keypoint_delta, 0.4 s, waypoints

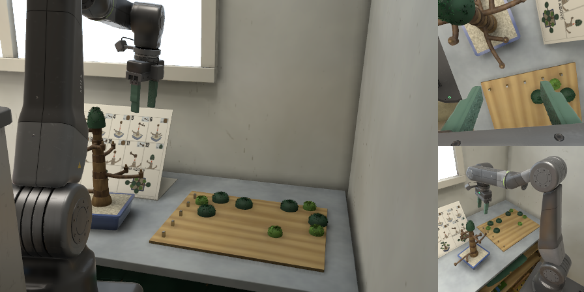R -198 224 1091, -10 99 4, 39 1 92, 68. Base. Camera 555, 1 29 96, 100 -2 0

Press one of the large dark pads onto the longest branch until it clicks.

R606620513502495485435493500 B500500500
